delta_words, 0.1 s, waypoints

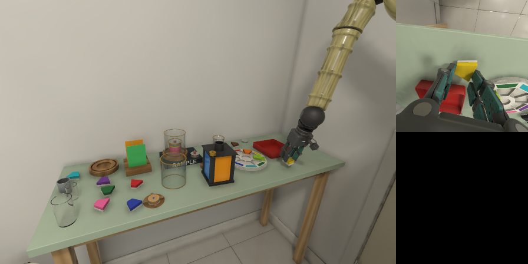R 448 412 813, -8 94 33, -98 0 -22, 37. Base. Camera 474, 1 35 94, 100 -2 0

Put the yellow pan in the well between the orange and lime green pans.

R left 14 up 34 away 9 cw 18 close 6 B500500500
